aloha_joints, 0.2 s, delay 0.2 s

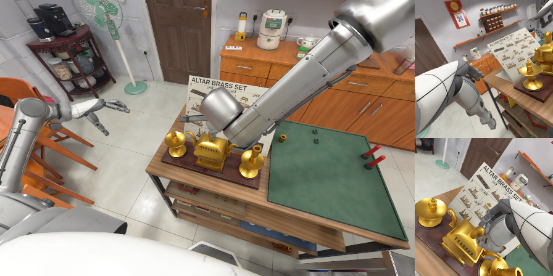R joints 122 20 -119 124 50 -55 137, 503 120 210, 0 0 -100, 98 21 0, 20, tips 15 29 133, 25 70 136, 7 61 134, -12 46 60. L joints -14 48 34 115 93 -68 -20, 466 524 177, 25 -38 -89, -88 30 -38, 104, tips 9 10 133, 25 -112 135, 6 -113 135, -11 -113 131. Torso joints 800. Base. Camera 127 26 653, 60 19 -78, 30 -95 0
[-0.236, 0.843, 0.598, 1.999, 1.618, -1.195, -0.346, 1.00, 0.009, 0.010, 0.133, 0.025, -0.112, 0.135, 0.006, -0.113, 0.135, -0.011, -0.113, 0.131, 2.121, 0.344, -2.083, 2.169, 0.877, -0.960, 2.384, 0.19, 0.015, 0.029, 0.133, 0.025, 0.070, 0.136, 0.007, 0.061, 0.134, -0.012, 0.046, 0.060, 0.800, 0.000, 0.000, 0.000]

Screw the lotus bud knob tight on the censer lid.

[-0.236, 0.843, 0.597, 2.001, 1.617, -1.194, -0.345, 1.00, 0.009, 0.010, 0.133, 0.025, -0.112, 0.135, 0.006, -0.113, 0.135, -0.011, -0.113, 0.131, 2.117, 0.345, -2.084, 2.170, 0.869, -0.957, 2.381, 0.35, 0.014, 0.025, 0.134, 0.025, 0.075, 0.135, 0.007, 0.077, 0.135, -0.011, 0.045, 0.067, 0.800, 0.000, 0.000, 0.000]
